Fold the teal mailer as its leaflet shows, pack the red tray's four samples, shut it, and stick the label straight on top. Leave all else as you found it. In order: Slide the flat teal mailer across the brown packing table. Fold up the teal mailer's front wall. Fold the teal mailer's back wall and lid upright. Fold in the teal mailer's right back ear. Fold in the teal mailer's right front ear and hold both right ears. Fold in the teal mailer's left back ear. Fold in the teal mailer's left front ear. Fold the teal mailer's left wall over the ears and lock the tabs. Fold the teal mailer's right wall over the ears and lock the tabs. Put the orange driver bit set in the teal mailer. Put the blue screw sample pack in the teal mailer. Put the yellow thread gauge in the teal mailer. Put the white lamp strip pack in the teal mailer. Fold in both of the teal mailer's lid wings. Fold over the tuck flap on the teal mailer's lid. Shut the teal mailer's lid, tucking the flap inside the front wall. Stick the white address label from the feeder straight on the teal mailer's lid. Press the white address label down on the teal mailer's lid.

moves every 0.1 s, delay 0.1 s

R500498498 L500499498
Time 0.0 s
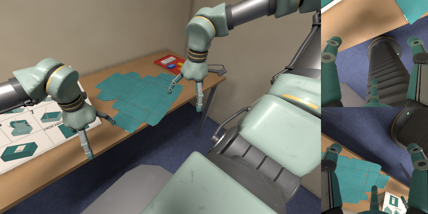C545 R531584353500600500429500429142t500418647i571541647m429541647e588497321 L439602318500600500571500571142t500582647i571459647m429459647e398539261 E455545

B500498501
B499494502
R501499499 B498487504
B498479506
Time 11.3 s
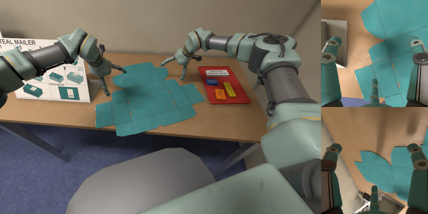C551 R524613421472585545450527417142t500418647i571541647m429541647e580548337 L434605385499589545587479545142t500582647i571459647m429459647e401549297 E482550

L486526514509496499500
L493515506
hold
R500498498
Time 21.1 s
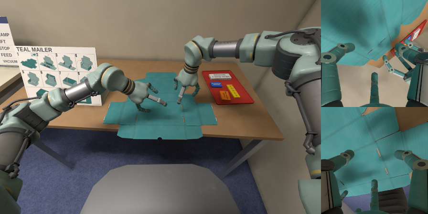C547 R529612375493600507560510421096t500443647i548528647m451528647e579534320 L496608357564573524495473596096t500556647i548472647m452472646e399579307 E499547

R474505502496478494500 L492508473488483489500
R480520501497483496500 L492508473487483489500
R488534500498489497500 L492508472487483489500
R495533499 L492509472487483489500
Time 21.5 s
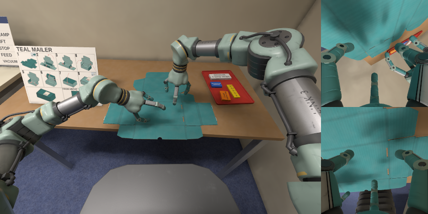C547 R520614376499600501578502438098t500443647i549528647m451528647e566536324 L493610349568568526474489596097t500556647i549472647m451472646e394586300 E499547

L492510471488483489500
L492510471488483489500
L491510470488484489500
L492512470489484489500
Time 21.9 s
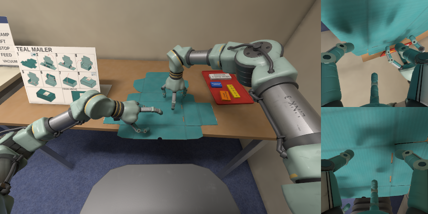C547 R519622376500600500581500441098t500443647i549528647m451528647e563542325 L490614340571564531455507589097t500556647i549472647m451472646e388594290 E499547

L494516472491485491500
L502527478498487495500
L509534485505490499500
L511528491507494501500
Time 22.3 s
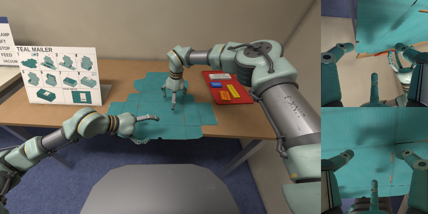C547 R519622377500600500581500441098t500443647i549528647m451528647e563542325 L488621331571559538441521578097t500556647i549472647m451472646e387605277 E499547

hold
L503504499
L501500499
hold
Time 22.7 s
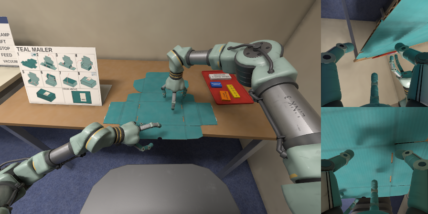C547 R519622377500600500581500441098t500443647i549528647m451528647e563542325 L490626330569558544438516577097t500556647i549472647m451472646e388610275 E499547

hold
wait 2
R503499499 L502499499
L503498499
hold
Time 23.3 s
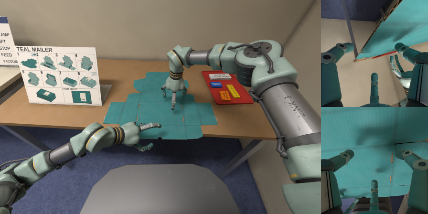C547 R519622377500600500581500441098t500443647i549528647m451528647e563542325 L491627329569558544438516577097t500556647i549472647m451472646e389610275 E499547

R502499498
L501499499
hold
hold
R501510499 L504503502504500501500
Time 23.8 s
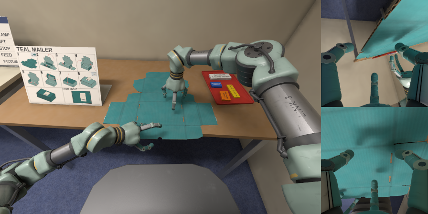C547 R519623377500600500581500441098t500443647i549528647m451528647e563542325 L491626329569558544438516577097t500556647i549472647m451472646e389610275 E499547

R501520500 L507507505508499502500
R501525500 L508506511509499502500
R501522500 L505501515507498502500
R501517499 L503495518506499501500e506499510
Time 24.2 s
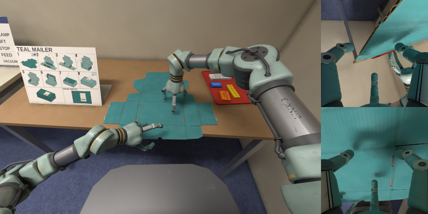C547 R520628377500600500581500441098t500443647i549528647m451528647e562545325 L492628331568556548437510577097t500556647i549472647m451472646e391612274 E499547

R501514498 L501491518504499501500t500498500i498501500m502501500
R501512498 L501486512502498502500t500495500i494503500m506504500e507498512
L501481507499497503500t500496500i498502500m503502500e518512506
L501478504495497503500t500496500i494504500m506504500e520511509
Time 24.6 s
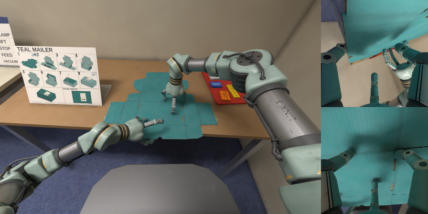C547 R520631378500600500581500441098t500443647i550529646m451529646e561548326 L493626338566554552436505577094t500555647i548472647m453473646e393612278 E499547

L501479505491498502500t500488499i482511498m516509498e517502516
L501482507489499501500t500478497i469517494m528516494e509490524
Ri500499501 L501485508488499501500t500477495i465518491m528516492e506485526
Rt500500499m500500502 L501489510488499501500t500504501i497499500m492495502
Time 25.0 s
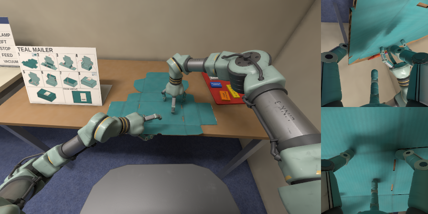C547 R519631378500600500581500441098t500443647i549529646m450528646e561548326 L493620339563561548434511574057t500537645i538481646m473485644e399612284 E499547

L501491511487499501500t500510503i504494502m485491505
Ri500498501 L501492510487499501500t500511503i509491502m483490505
L502494509487500501500t500500501i498496501m496498501
Rt500500501i500498502m500501502 L502495509487500501500t500498500i493499500
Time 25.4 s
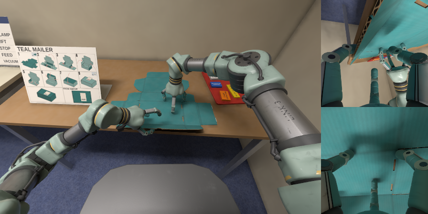C547 R520630378501600499580499441098t500443646i550529646m451528646e561548326 L493618342562568539433520571073t500543647i544478647m464479647e401608291 E499547

L502496509487500501500t500496500i499496500m503502500
L501496511486499502500t500493498i489503498m509505498
L502497513485499502500t500483495i474512494m522512493
Ri500498501 L502497517482499502500t500474490i459521486m532518484
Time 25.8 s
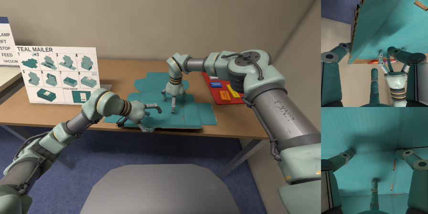C547 R520630378501600499580499441098t500443647i550529647m451528647e561548326 L493617345561574529432529567066t500537646i546476647m469482646e403603297 E499547

L501498521479499502500t500477491i461520485m528516485
Rm499502501 L501500526477499502500t500513505i499497502m484491506
Rm499504501 L501501528476499502500t500522508i512490506
Ri499497501 L501505529476500502500i518487507
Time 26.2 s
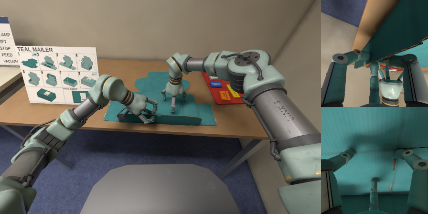C547 R519630378501600499580499440097t500443647i550529647m451526647e560548326 L493617351559580511431543559027t500524643i522488643m487492640e409597305 E499547

Rm499505501 L501510529475500503500i511492503
L501516530475500503500t500501500
Rm498506501 L501518527478500503500t500521501i502499499m501500500
Rt500500499 L501513511491499501500t500522500i503499499
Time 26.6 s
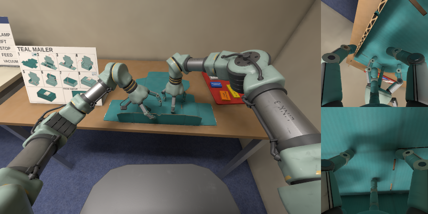C547 R519630378501600499580499440097t500443647i550529647m451526647e561548326 L493620360557581487430556545068t500537647i544473648m468481647e420588314 E499547

Ri498497500m498507500 L501506491506499500500t500510499i504500498m504502500
L501500474518499499500t500491499i502501499m503502500
Ri499496500 L500497466523500498500t500489499i501501500m504503500
Rt500500501i499496501m499508501 L501495465524500497500t500488500m503502500
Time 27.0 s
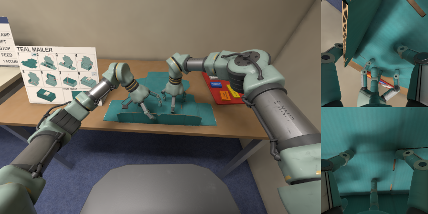C547 R519630378501600499580499440098t500443646i550529646m451527646e560548326 L494622357557582491430554547078t500548647i552469646m471483647e414593309 E499547

L501495465523500496500t500488500m504503500
L501496468522500495500t500488500m504502500
Ri498495501m498508501 L501498471521501494500t500488500m504503500
Rm498509501 L501500475520503491500t500491500m502501500
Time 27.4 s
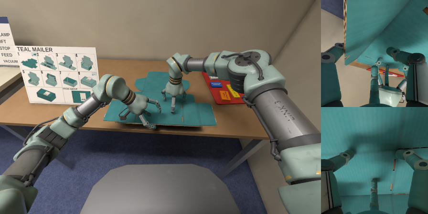C547 R519630378500600499580499440098t500443647i550529646m451527646e561548326 L494621348560579511432544559066t500536647i551470647m475486647e407600302 E499547

Rt500499500 L501502478519504489500t500494498i489506500m509505497
L500504480518504488500t500497500i497502500m503502500
Rm498510501 L500505483517504488500t500495500i492505500m504502500
L500504488512503491500t500497501i490506500
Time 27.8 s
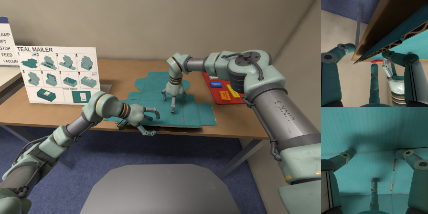C547 R519630378500600499580499440098t500443647i550529646m451527647e561548326 L494621341569568525439537570051t500526646i545474647m481489645e401609290 E499547

Ri498494502 L501501494507502495500t500496501
Ri497494501 Lt500497500i490506500
Rm497511500 Li489506500
L501500500i489506500
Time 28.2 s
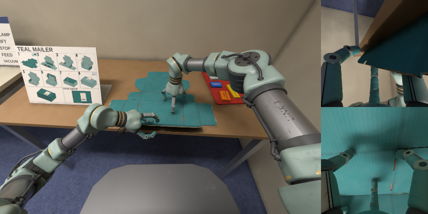C547 R519630378501600499580499440098t500443647i550529647m451528647e561548326 L494622338575559530443533575040t500522647i536479647m482489646e399614282 E499547

Ri497494501 Li489506500
Ri497493501m497510500 Li489507499
Lt500491496i489506495m511507495
Rt500501499 L500500499503501500500t500497500i497502500m502501500
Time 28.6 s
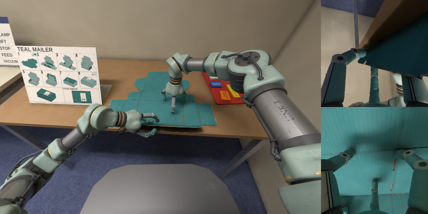C547 R519630378501600499580499440099t500443647i550529647m451529647e561548326 L494622338575559530443533575030t500521647i523486647m482489646e398614282 E499547

L498502498507502500500t500498501i497502501m502501501
L496504497511503500500i500500502
Rm498508500 L495505496514503500500i497502501
L496504497512503499500t500496498i496502498m504502498
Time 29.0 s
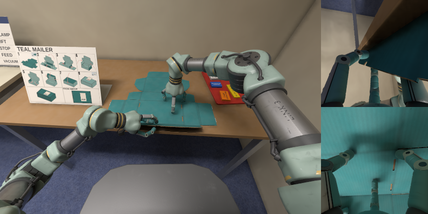C547 R519630378501600499580499440099t500444646i550529646m450530646e560548326 L493622338576557532445529578021t500517647i518489647m485491646e397615279 E499547

Ri497493501 L498502498508502500500t500489495i487508493m513508493
Rt500499501 L500501499t500501500i498501500m499500500
Rm498507501 L501500499501500500500t500504502m496498502
Lt500500503i506496504m498499504
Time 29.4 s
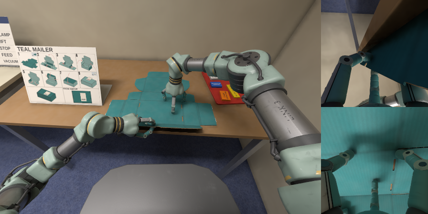C547 R520630378501600499580499440099t500443646i550529646m450530646e561548326 L492623337577553536447520582006t500511644i511494643m492496643e395616275 E499547

Lt500497501i504498502m501500502
L501499500t500495500m504502501
Ri497493501 Lt500494500i501499500m505503500
Rm499506501 Lt500494500m505503500
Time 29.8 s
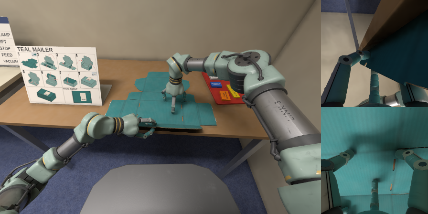C547 R520630378501600499580499440099t500443647i549529646m450530647e561548326 L492624337577553536447520582012t500512647i516491647m490494647e395616275 E499547

Lt500494499m506503499
Lt500494497i493504497m507504496
Lt500490495i487508494m512507493
Lt500496498i494504498m504503497
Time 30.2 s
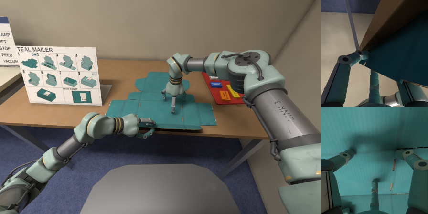C547 R520630378501600499580499440099t500443647i550529646m450529647e561548326 L492624337577553536447520582006t500507647i516491647m494496647e395616275 E499547

Rm499505500 Li498501499m504504497
Rt500500499 Lt500489494i489506494m514509491
Lt500482488i480512486m523514482
Lt500479487i477513484m525516479
Lt500479486i477513483m525516478
Li477513483
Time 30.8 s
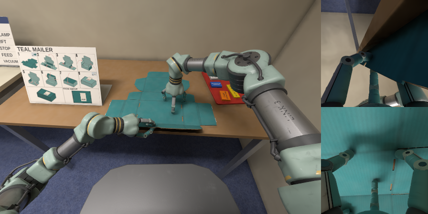C547 R520630378501600499580499440099t500443646i549528646m450529646e560548326 L492624337577552537447520582000t500505646i511494645m496496646e395616275 E499547

Rt500500501m500505501 Lt500479486i477513482m526517477
Li476514481m527517476
Rm500504501 L501500501t500478485m527518475
Li475514480
Lt500477484m528518474
Lt500476483i473515478m530519472
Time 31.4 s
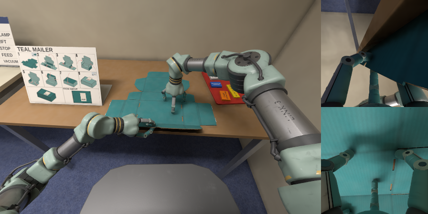C547 R520630378501600500580499440099t500443647i549528646m450529646e561548327 L492624338577552537447521582000t500505645i510494644m496496646e395616275 E499547

Lt500474481i471517475m532520468
hold
R502508497t500503500i496495501m503500501
R507490493t500510500i486492500m514492500
R513469490500499502500t500521498i472484496m527484496
R521450487500501505500t500532494i459478488m540477488
R527438485500504508500t500530491i466482486m534480486
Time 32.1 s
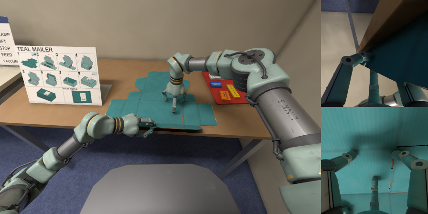C547 R522626376500600499580500440062t500457646i532518645m467519645e567542324 L492624337577552537447521582000t500505645i511494644m496496646e395616274 E499547

R534439481498508512500t500489501i517510503m484509503
R539442481497510515500t500488505i520511509m481511509 L501498497
R542444481496512517500t500479506i527515509m473515509 L499491495
R542446482496512518500t500498502i507504502m493504502 L497484492498500501500
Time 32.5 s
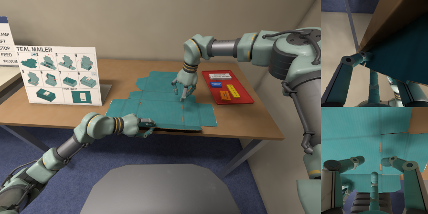C547 R532606370487599499574509434058t500461646i531518646m469518646e588531317 L492624337577552537447521582000t500505645i510495644m496496646e395616274 E499547

R540449483496512518500t500497500i504503500m496502500 L496477490
R537455485496512517500t500486500i499499500m501499500 L495474488497501501500
R531468490496513517500t500494500e539501476 L495473488497501500500
R524482497496513518500t500505500i496498500m504498500 L494473488496501500500
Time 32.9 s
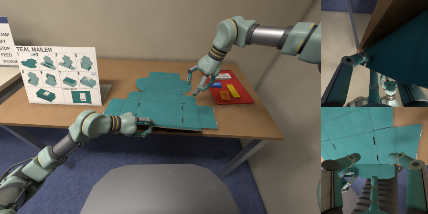C547 R544590365467594498561520424072t500451647i536521647m464521647e605529307 L490617334577554535447522582000t500505645i510494644m496496646e392613276 E499547

R517497504496514519500 L494473487496501500500
R512507509496514519500t500512500i495498500m505498500 L494474486496501501500
R510512511496514519500t500504499i493496499m507496499 L494474485496500501500
R509514511497514519500t500511497i483490495m517490495 L493474485496500500500
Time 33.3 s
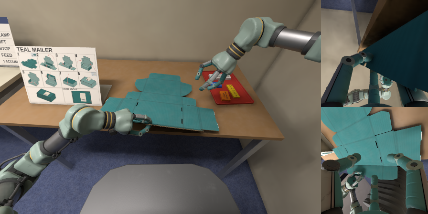C547 R550589367447585501543528414059t500461647i532519647m468519647e613536303 L488609330577556532447526581000t500505645i510494644m496496646e390608279 E499547

R509514511497514519500t500503499i498499499m501499499 L492473484495500500500
R508514511497514519500t500512498i490494497m510494497 L492473483495501500500
R508514511497514519500t500500501i506504502m494504502 L492472482494501500500
R508515512497514519500 L492473482494501500500
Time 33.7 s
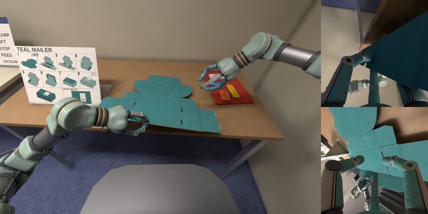C547 R552594371431572507523531408039t500470645i522513644m477513644e618547300 L486600325576558529447530580000t500505645i510495644m496496646e387603282 E499547

R507516511497514519500i507504502 L492473482494501500500
R506517511496514519500 L492474483495500501500
R502520510496514519500 L494481487
R496523510496514519500
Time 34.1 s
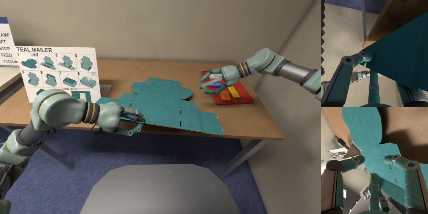C547 R554599376419556517501530405049t500467646i528517646m472516646e621557298 L483592319576560525447535578000t500505645i510495644m496496646e385597284 E499547

R490528509497514519500
R486529508497514518500
R488522505498510513500
hold
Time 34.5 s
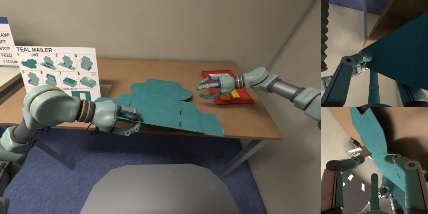C547 R551606379413541527482525405050t500467646i529517646m472517646e621567296 L482591318576560525447535577000t500505645i510495644m496496646e385597285 E499547

hold
hold
R499499498
hold
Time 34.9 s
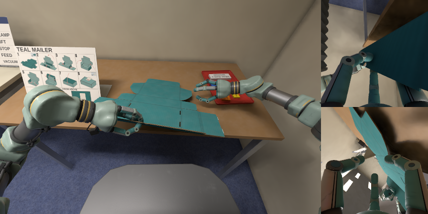C547 R550609380412536531476523405050t500467646i529517646m472517646e620571295 L483591318576560525447535577000t500505645i510495644m496496646e385597285 E499547

hold
hold
R498498499 L499498499
hold
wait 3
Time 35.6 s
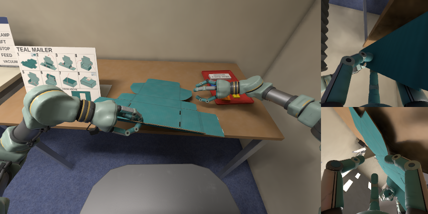C547 R549609380412536531476523405050t500467646i529517646m472517646e620571295 L482590318576560525447535577000t500505645i510495644m496496646e385597285 E499547

R494514489498502495500t500502500i497498500m503498500
R489528480496503491500t500510497i487493496m512493496
R483535476495503490500t500504500i496498500m503498500
R479529481497501493500t500503501i497498501m502498501
R473518491500497499500t500501502i500500502m500500502
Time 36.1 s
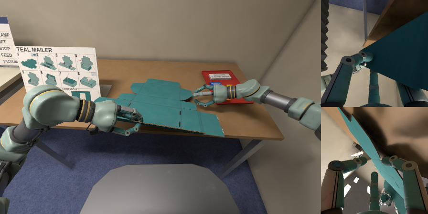C547 R546618375416544531476521405035t500473645i521513645m478513645e622572294 L482590318576560525447535577000t500505645i510495644m496496646e385597285 E499547

R468508500502494504500t500503501i498498501m502499501
R465502505503493507500t500505500i496498500m504498500
R464499507504492509500t500506498i493496497m506496498e472519520
R464499507504492509500t500515494i482489491m518490491
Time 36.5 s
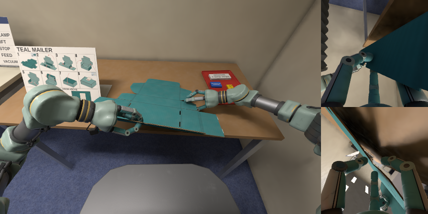C547 R537622374413541528480521404032t500476647i521512647m479512646e617576297 L482590318576560525447535577000t500505645i510495644m496496646e385597285 E499547

R466498507504493509500t500502500i499499500m502499500
R475498505503495507500t500508497i490494495m510494495
Rt500514493i482490489m517491490
Rt500520489i476487483m523487484
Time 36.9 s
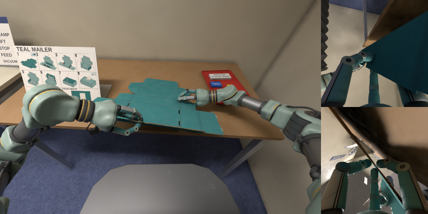C547 R525621377407531521486524404010t500485644i511506643m489506642e608582303 L482590318576560525447535577000t500505645i510494644m496496646e385596285 E499547

Rt500517490i477487483m522489484
Rt500516489i475486480m520492484
Rt500516490m519492485
hold
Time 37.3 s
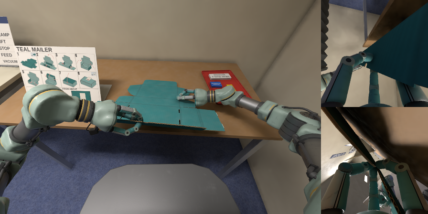C547 R525621377407530521486524404000t500491641i509505642m495500639e608582303 L482590318576560525447535577000t500505645i510494644m496496646e385596285 E499547

hold
hold
hold
R500499500
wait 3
R500499499
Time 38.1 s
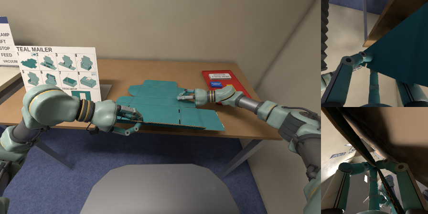C547 R525621377407530521486524404000t500491641i509505642m495500639e608582303 L482590318576560525447535577000t500505645i510494644m496496646e385596285 E499547

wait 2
R502499502507500500500 L500514499501503500500
R504499505515500501500 L500530499501505500500
R505497509521500502500 L500543500502506500500
R504494510523500502500 L501545502503505500500
